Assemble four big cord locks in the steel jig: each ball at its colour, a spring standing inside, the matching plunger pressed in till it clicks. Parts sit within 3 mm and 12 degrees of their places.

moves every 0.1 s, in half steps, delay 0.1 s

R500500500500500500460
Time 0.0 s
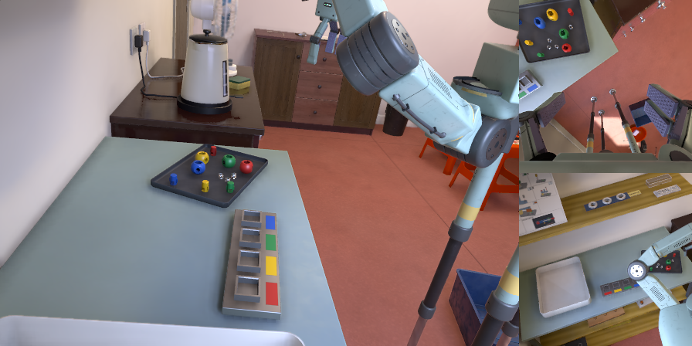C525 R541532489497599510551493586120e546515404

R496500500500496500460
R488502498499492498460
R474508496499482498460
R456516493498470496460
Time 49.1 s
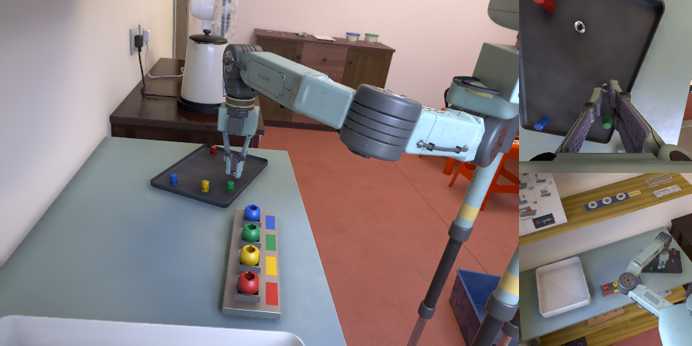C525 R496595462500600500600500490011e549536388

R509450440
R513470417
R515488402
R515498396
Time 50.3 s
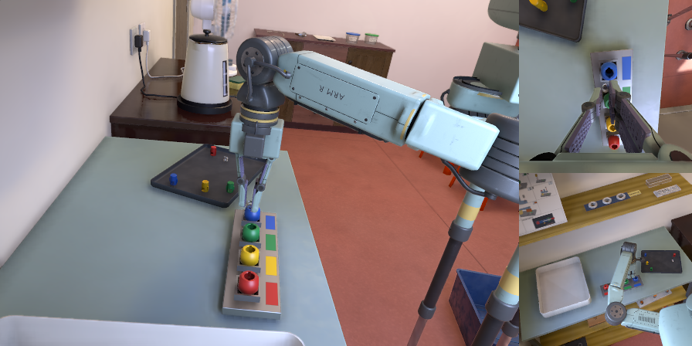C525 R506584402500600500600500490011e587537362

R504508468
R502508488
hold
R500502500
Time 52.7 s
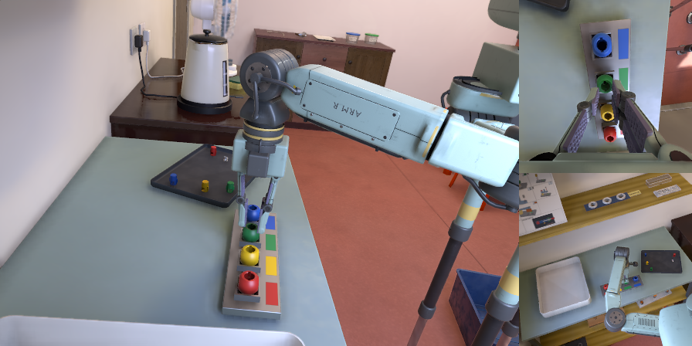C525 R507587396500600500600500491021e589538361

R490490550
R486492575
R481496595
R480500606
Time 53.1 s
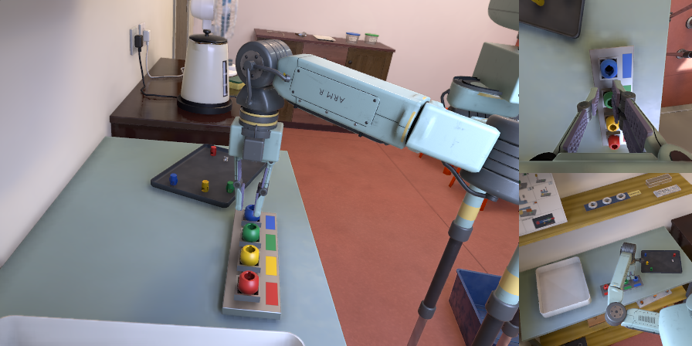C525 R504585408500600500600500491021e583536363

R480502608
R479500609
R479498611
R480500613
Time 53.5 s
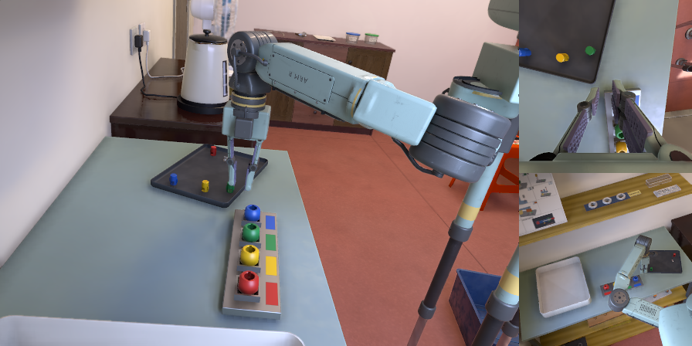C525 R500585432501600499600499491021e569534371

R479500609
R477500611
R479500611
R480500613
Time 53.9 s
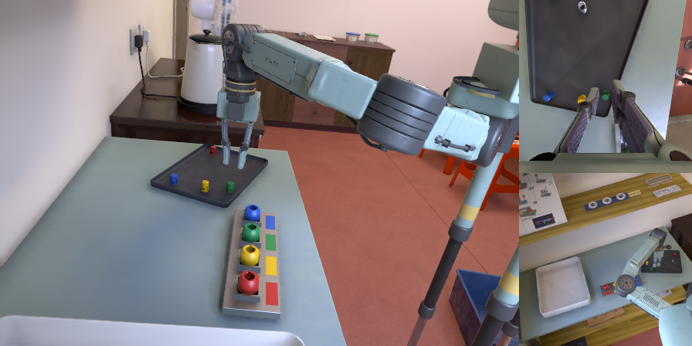C525 R495585456501600499600499491021e553532384

R480504606
R479510600
R483522583
R489532561
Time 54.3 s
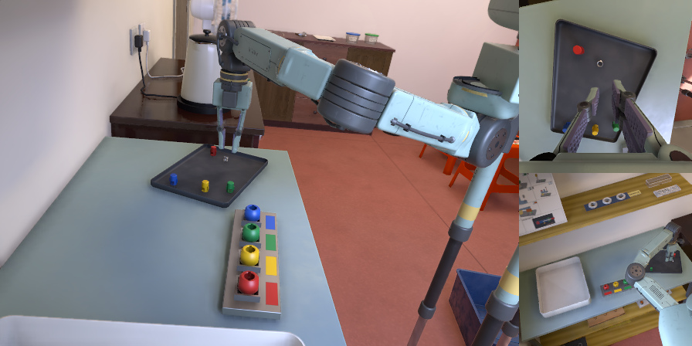C525 R490586478501600499600499490021e541531401

R494528533
R498520512
R499510503
hold
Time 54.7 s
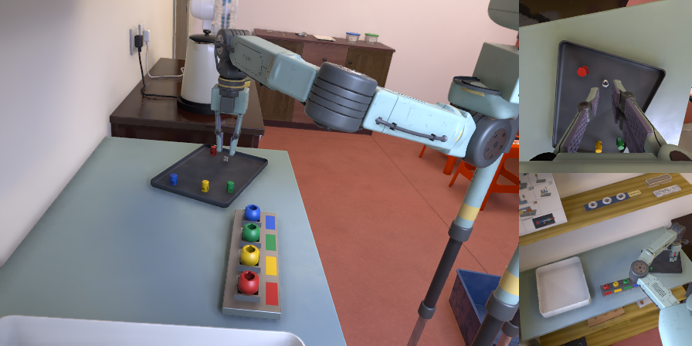C525 R489592484501600500600499491021e537534408

hold
hold
R500510500
R500522500
R500524500
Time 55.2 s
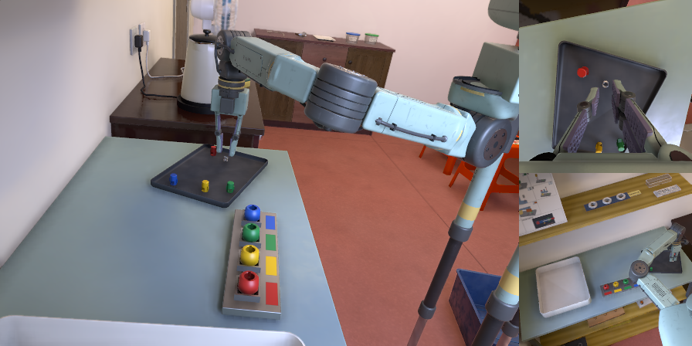C525 R489593485500600500600500490021e537535408

R500518500
R500512500
R500506500500500500488
R500504500
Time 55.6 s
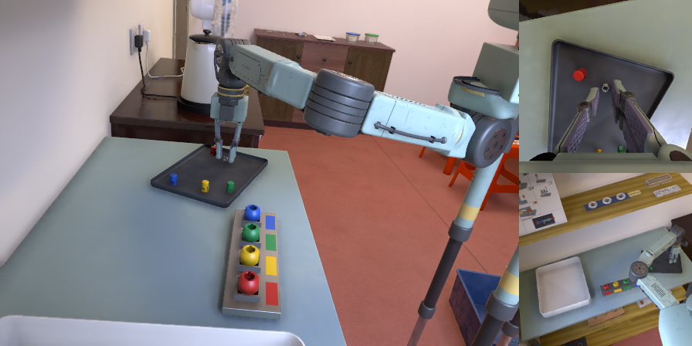C525 R489597485500600500600500490021e536537408

hold
hold
R500500500
hold
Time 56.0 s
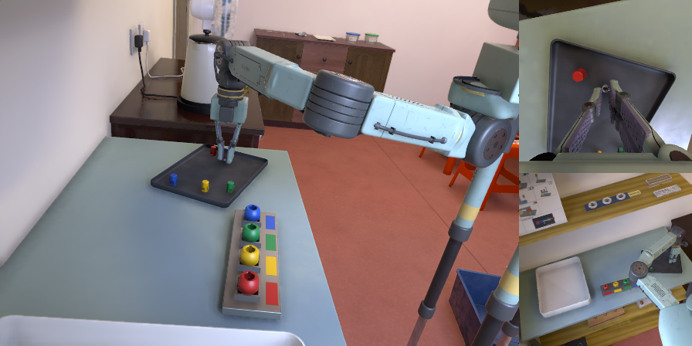C525 R489597485500600500600500490011e536537408

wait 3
R500486500
R500470496
R505450481
R510440461
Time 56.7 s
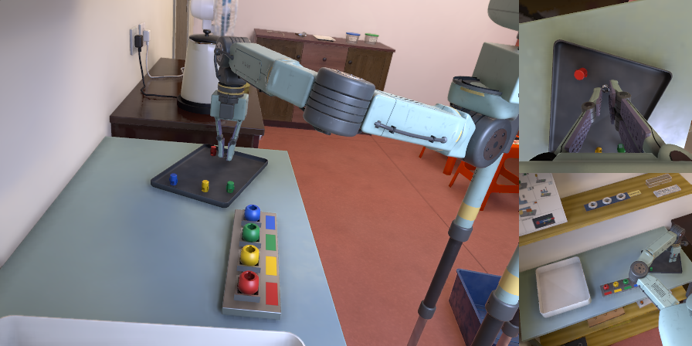C525 R489594484500600500600500490011e537535408

R516450435
R520470409
R524488392
R527496383500500500500
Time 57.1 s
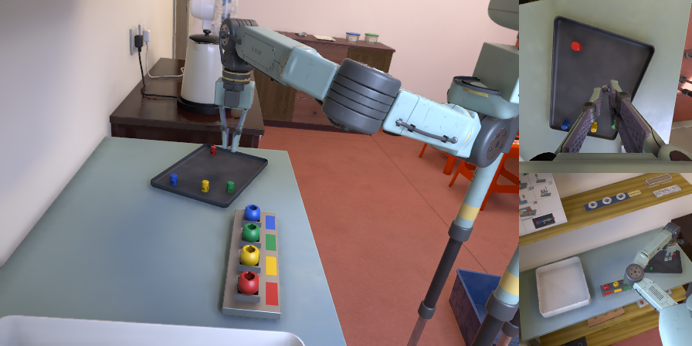C525 R492584471500600500600500490011e544531397

R529500384
R528502382
R528502380
R527502383
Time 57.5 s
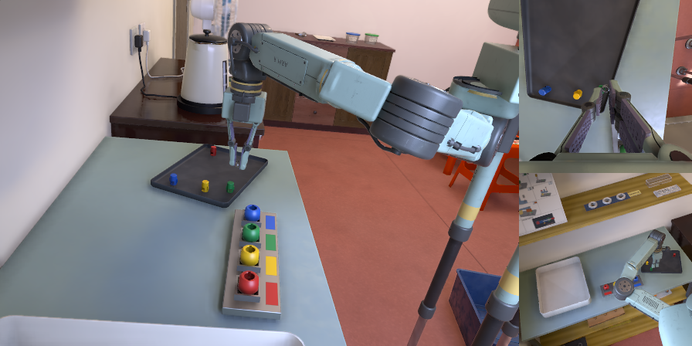C525 R500584443499600500600501490011e564532375

R526500387
R527500393
R520504413
R514508435
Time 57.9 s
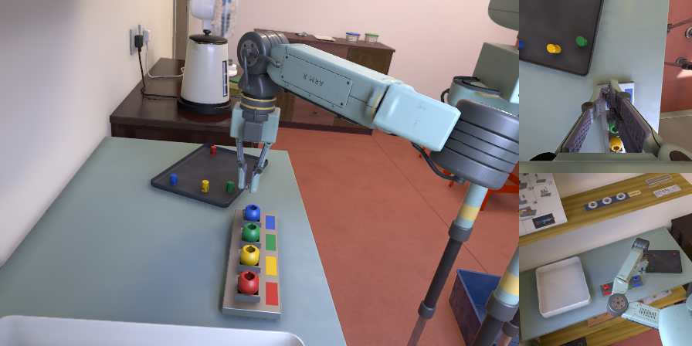C525 R505584422499600501600501490011e576534367

R509510464
R503508486
R500504496
R499502498e497508499
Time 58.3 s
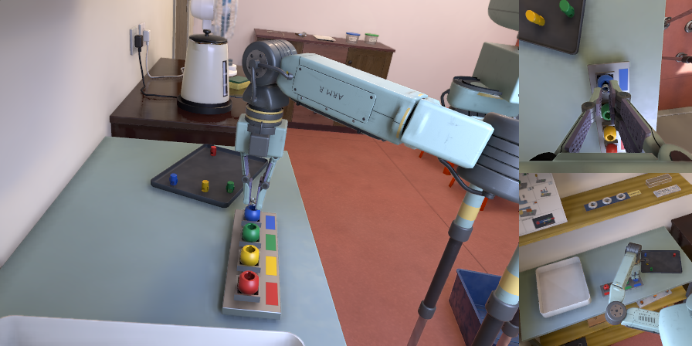C525 R507586412500600500600500490011e582536363

hold
hold
R501502502
R502506504
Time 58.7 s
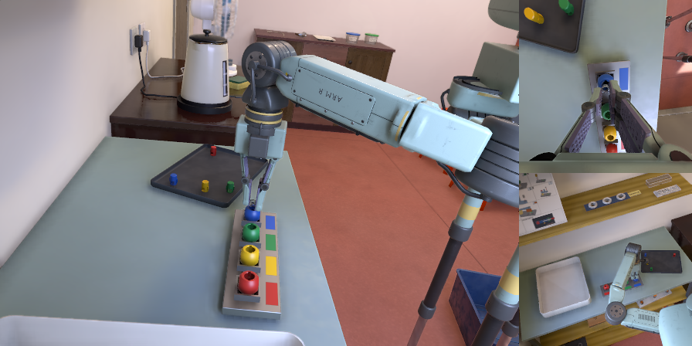C525 R507586412500600500600500490011e582537363

R501512502
R500514500
R500510500
R500504500500500500504
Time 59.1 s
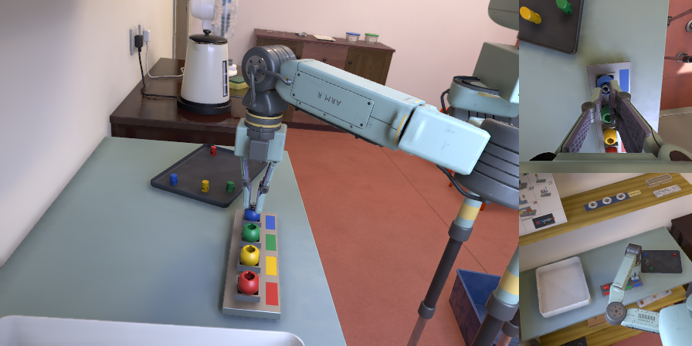C525 R507588412500600500600500490011e582538363

hold
R500498500500500500510
R500494500
R500488500
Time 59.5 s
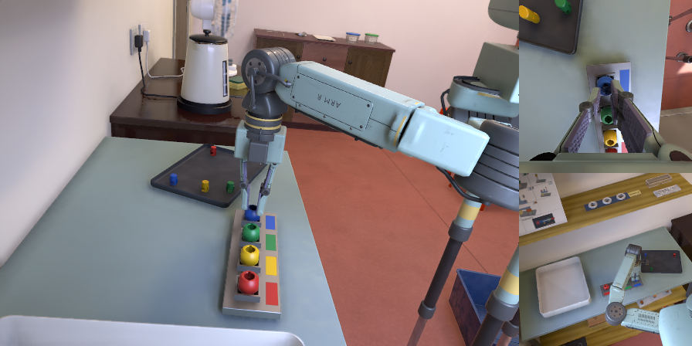C525 R507588413500600500600500490020e582538363

R500490500
hold
hold
R498496512500500500504
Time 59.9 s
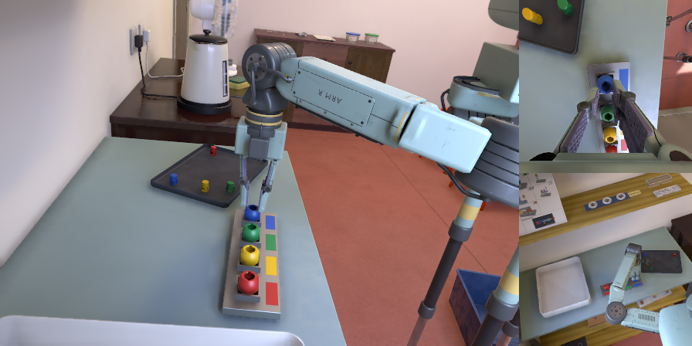C525 R507587412500600500600500490021e582537363

R492490527
R483490553
R474494578
R468496598
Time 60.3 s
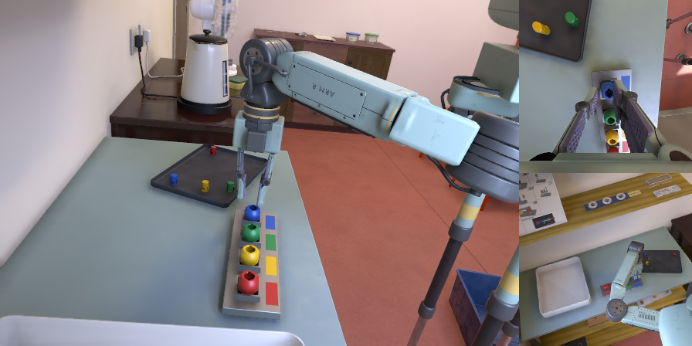C525 R505585418500600500600500490025e578536365

R464498611
R465500617
R464500615
R463500618
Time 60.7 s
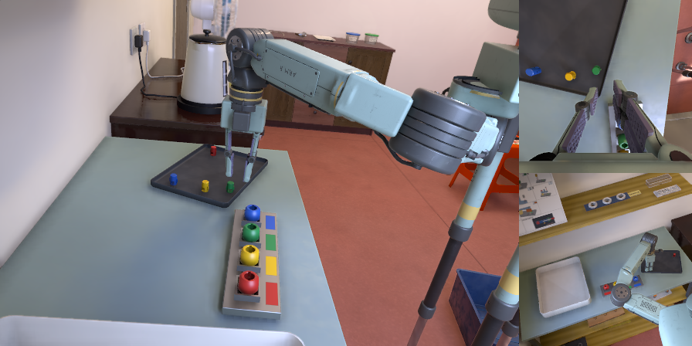C525 R498585441500600500600500490025e561533377

R463500618
R463500618
R463500618
R463502613
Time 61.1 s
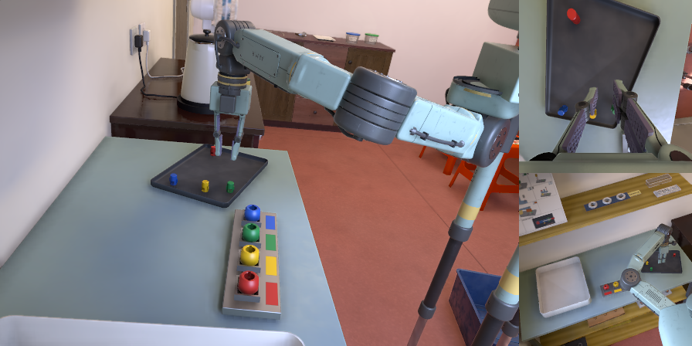C525 R490585466501600500600499490025e545532395

R466506605
R472516588
R479526563
R487528536
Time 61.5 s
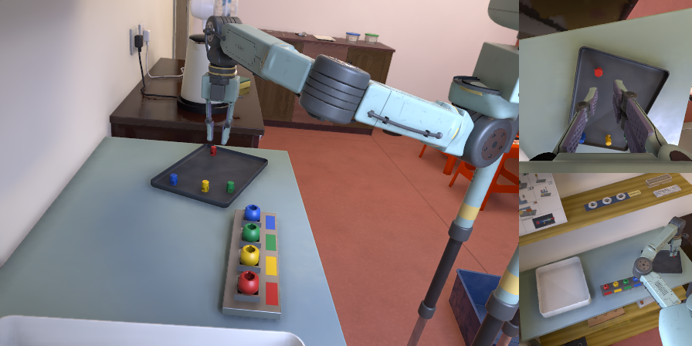C525 R482586489501600500600499490025e534533415

R495520513
hold
hold
hold
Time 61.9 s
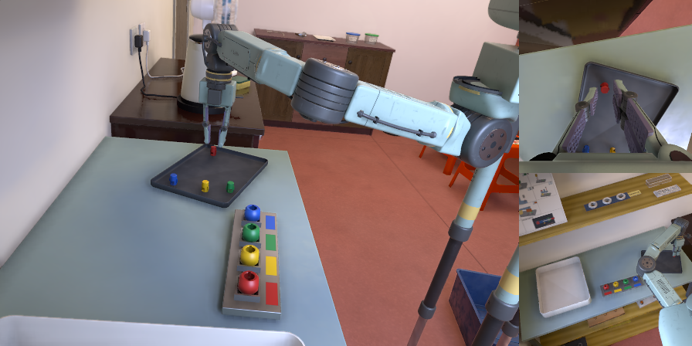C525 R481591493500600500600500490025e532535420

R499510498
R497520497
R497522499
R500514500502500499475
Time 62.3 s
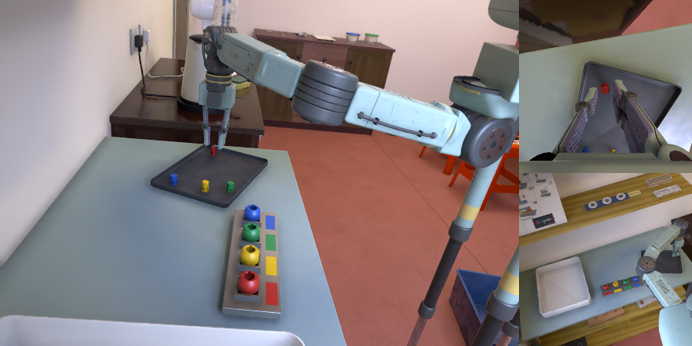C525 R480593493500600500600500490025e532536419

R500508500
R500504500500500500500
hold
hold
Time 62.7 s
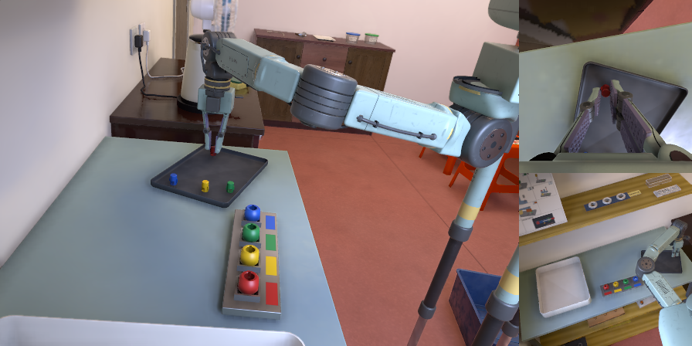C525 R480595493500600501600500490014e532537419

hold
R500486500
R501470497
R502448488500496500500
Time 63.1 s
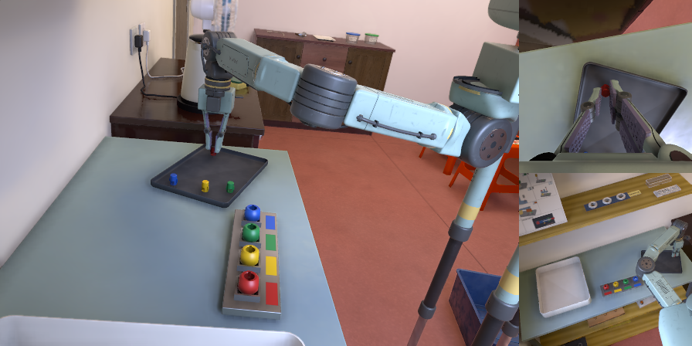C525 R480593493500600501600500490013e532536419

R504440474500488500500
R509450449500476500500
R514468425499464498500
R519488405499454498500
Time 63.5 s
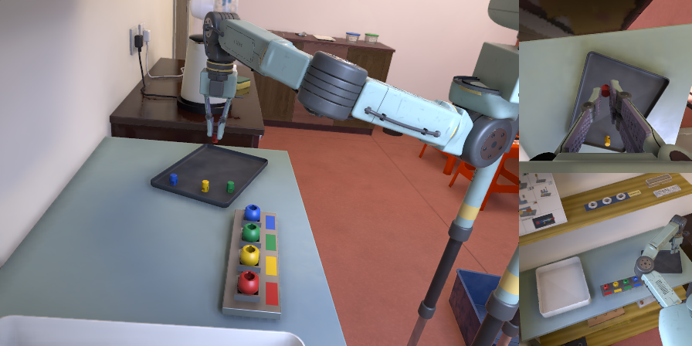C525 R481583487500600500600500500013e535531414

R521498391499448498500
R521500385500446500500
R521500385499446498500
R522500387499446498500
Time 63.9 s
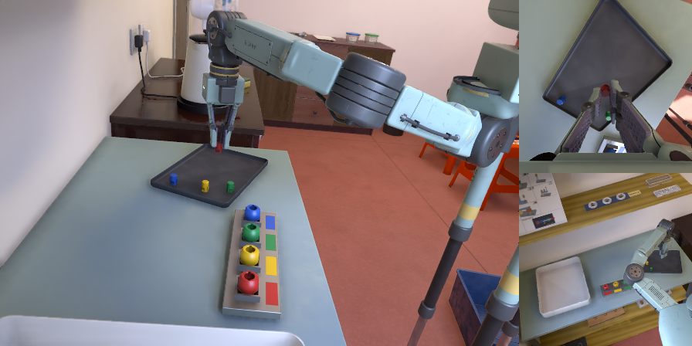C525 R486581465499600501593500536013e545528397

R523500389499446498500
R524500386499446498500
R522502387499446498500
R522502387499446498500
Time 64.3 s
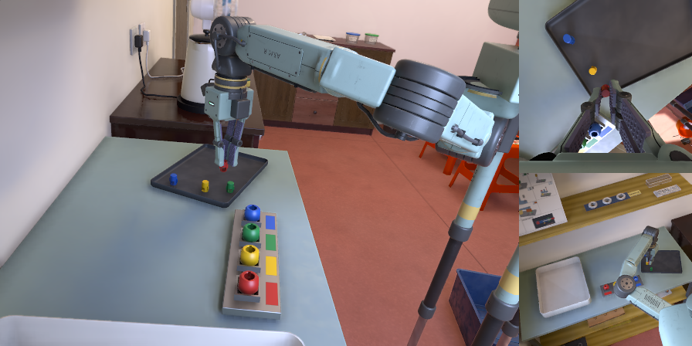C525 R491581440500600501571500570013e559526381

R522500387499446498500
R522500382498446501500
R522500387498446501500
R522500387499446498500
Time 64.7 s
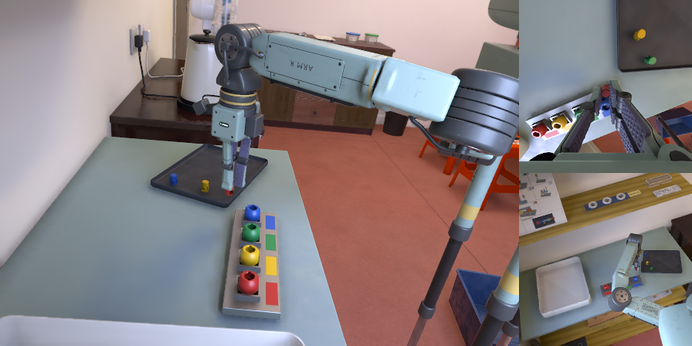C525 R496581416500600501538499593013e575525371

R520500387499446498500
R522500387500446500500
R522500387498446501500
R523500389497448499500
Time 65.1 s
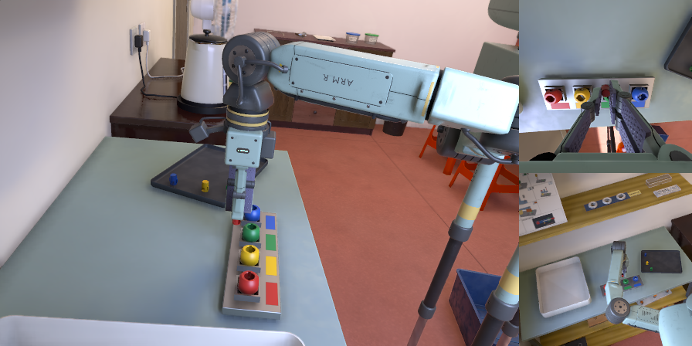C525 R501581392500600501498499600013e588524365

R519502401499452498500
R516504415500460500500
R513508438498472501500
R507508465498484501500
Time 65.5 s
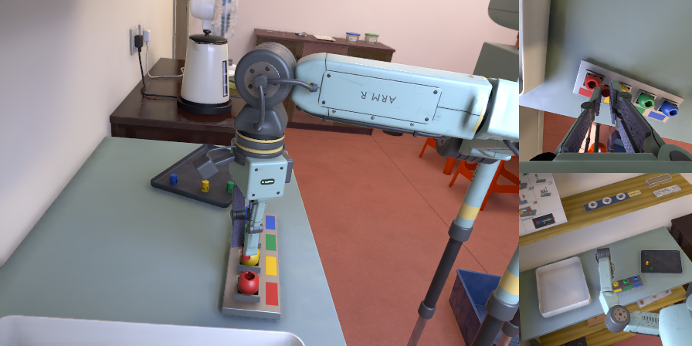C525 R506582370500600501463499593013e596524363

R501508487
R498506496500498500500
R500502500
hold
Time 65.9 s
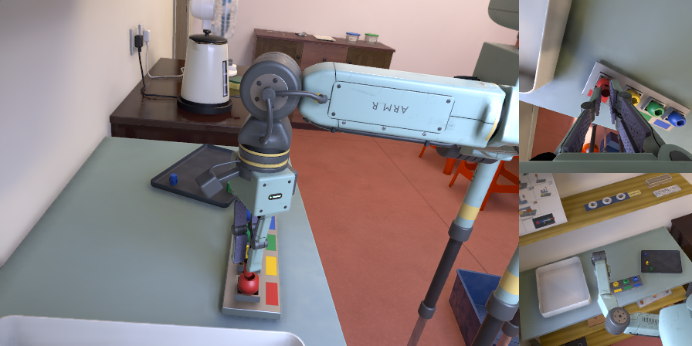C525 R507583365500600501456500590013e597525362

hold
hold
R503502501500504500500
R503504503500508500500
R503508501
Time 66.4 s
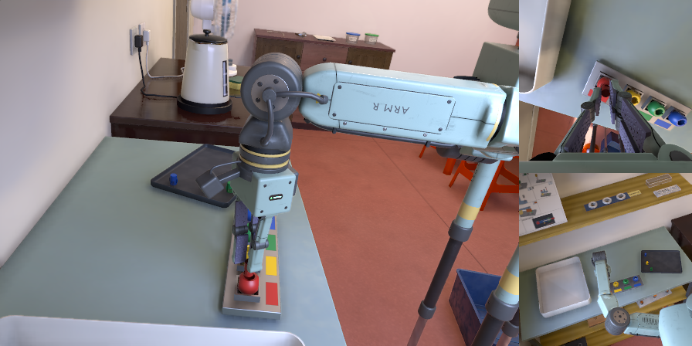C525 R507584365500600501457499590013e597525362

R500510500
R500512500
R500512500
R500510500
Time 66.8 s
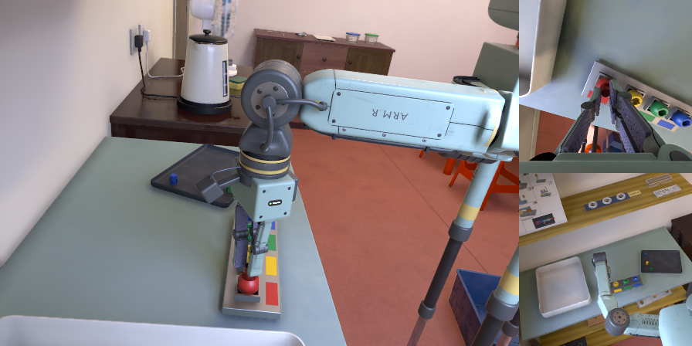C525 R507586365500600501459500591013e597526361

R500510500
R500512500
R500512500
R500510500
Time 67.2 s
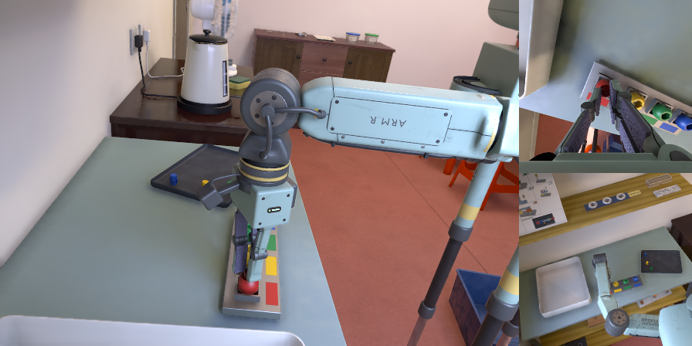C525 R507588365500600501459500591013e597527361

R500516500
R500520500
R500524500
R500528500
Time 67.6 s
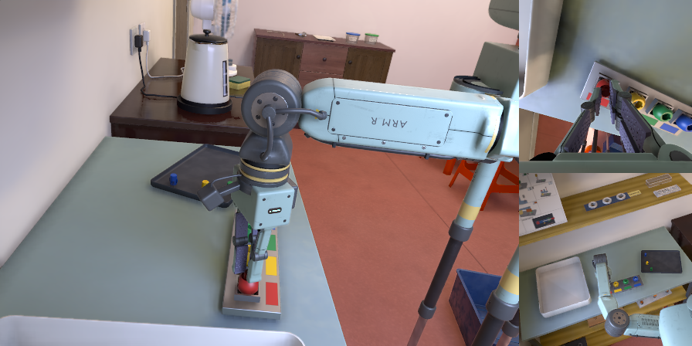C525 R507588365500600500459500591013e598527361

R500532500
R497502499
hold
R500504500
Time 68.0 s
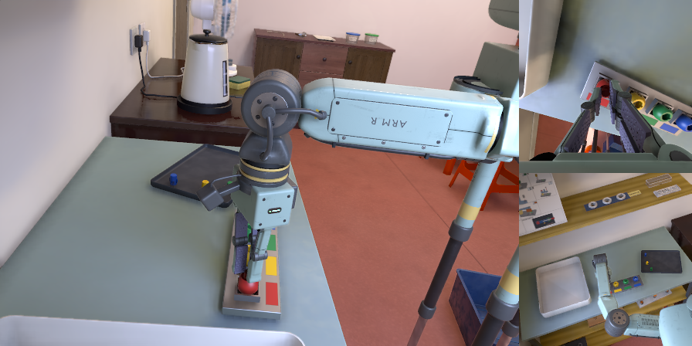C525 R507588365500600501459500591013e598527361

hold
hold
hold
R500500500500500500500
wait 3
R500502500500500500512
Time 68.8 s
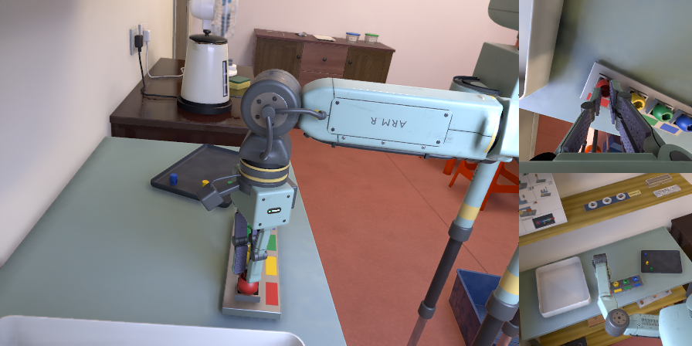C525 R507588365500600500459500591013e598527361

hold
hold
hold
R500498500
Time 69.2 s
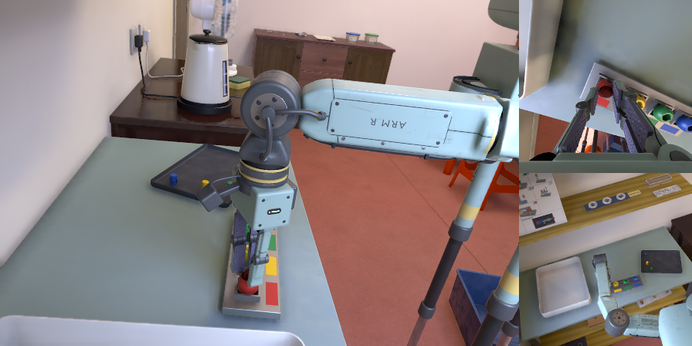C525 R507589365500600500459500591025e598527361

R500490500
R501482502
R499478507
R495478515499500498500
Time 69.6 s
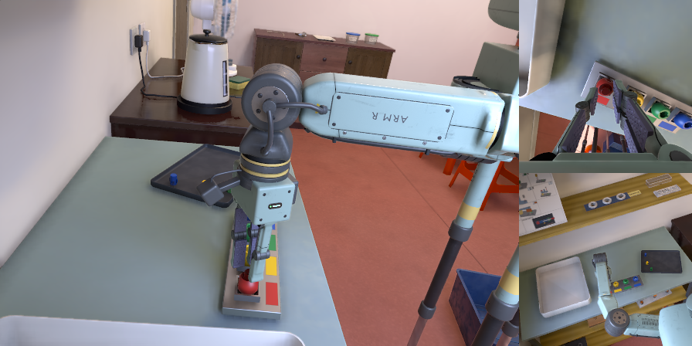C525 R507586365500600500459500591025e598526361

R486486539
R478496566
R473500590e461504510
R467500607e450520510
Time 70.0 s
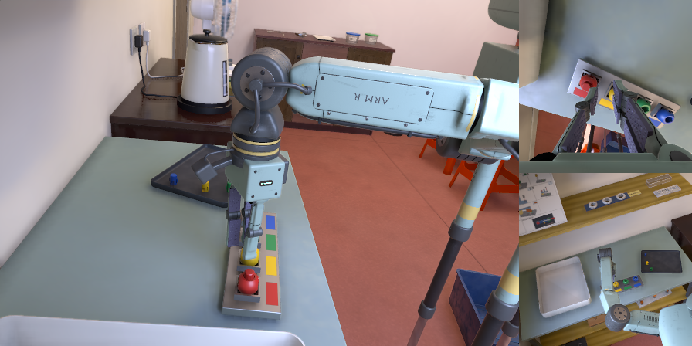C525 R504584376501600500459500591025e594524363

R464500615e440516517
R462502620e434500528
R463500618
R464500620
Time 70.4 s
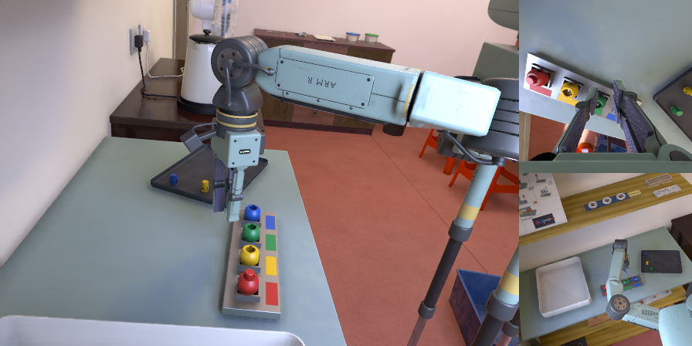C525 R496584401501600500459501591025e581525367

R463500618
R464502615
R464506615
R466512605
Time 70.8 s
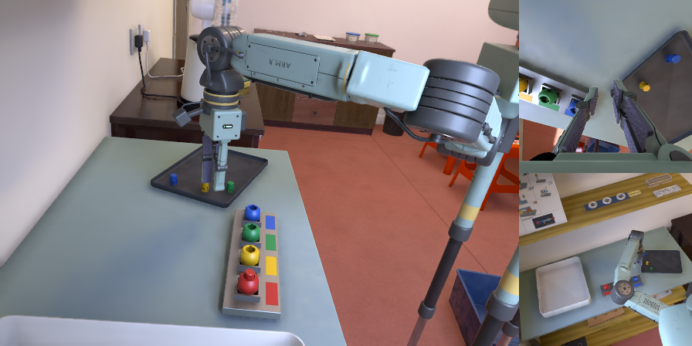C525 R487584426501600500459501591025e565524377

R472522588
R480532565
R490530537
R495522515
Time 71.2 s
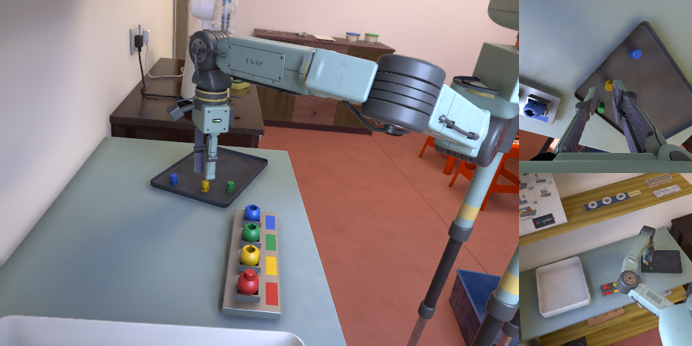C525 R482590444501600500459501591025e552526388

R499510503
hold
hold
R500500500
R500502500
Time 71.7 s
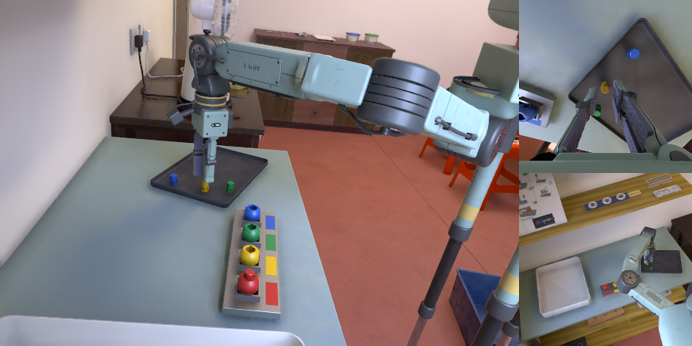C525 R481591444501600500459500591025e552527388

R499508498
R499516498
R499516498
R499512498501500502475
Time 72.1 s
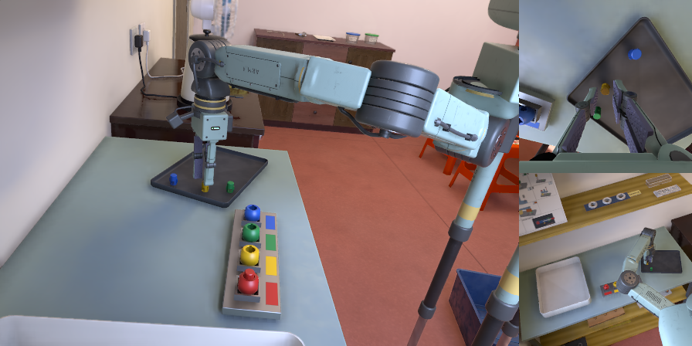C525 R481593444501600500459500591025e552528388

R500508500
hold
R500502500
hold
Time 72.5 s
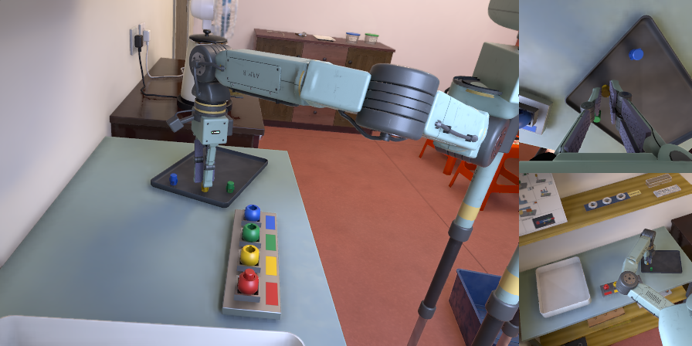C525 R481595444500600500459500591013e552528387

hold
hold
hold
R500486500
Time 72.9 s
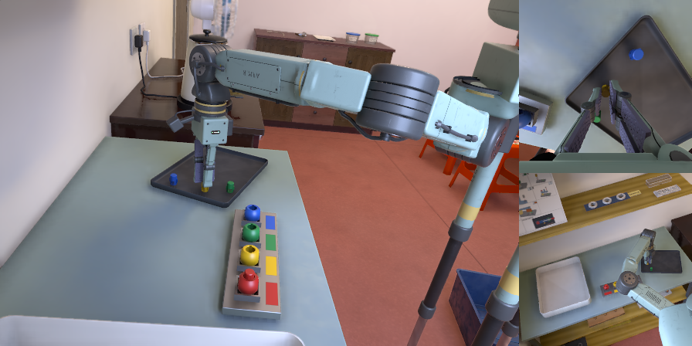C525 R481595444500600500459500591013e552529387

R500470496500502500500
R506450482500508500500
R514438466499514498500
R524450444499524498500
